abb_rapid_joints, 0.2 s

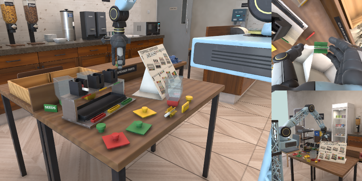R joints -3 48 5 92 -8 36 40, 802 85 180, 7 -1 -100, 89 -46 7, 82, tips 0 -54 176, 30 46 178, 0 52 178, -30 48 179. Torso joints 615. Base. Camera -181 686 409, 76 -56 -33, -59 -81 -1
MoveAbsJ [-3.1,47.6,5.4,92.4,-8.1,36.4,40.4], vmax, fine, tool0;
g_MoveTo 82.4;
Set_thumb [0.0,-54.1,176.1];
Set_index [30.3,46.4,177.6];
Set_middle [0.0,51.6,178.4];
Set_ring [-30.3,48.2,178.5];
Set_torso [615.0];
Set_base [0.0,0.0,0.0];

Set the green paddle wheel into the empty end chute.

MoveAbsJ [-2.8,44.5,9.5,95.7,-11.4,37.9,30.8], vmax, fine, tool0;
g_MoveTo 67.4;
Set_thumb [0.0,-51.8,176.1];
Set_index [30.3,46.8,177.6];
Set_middle [0.0,45.7,178.1];
Set_ring [-30.3,48.1,178.8];
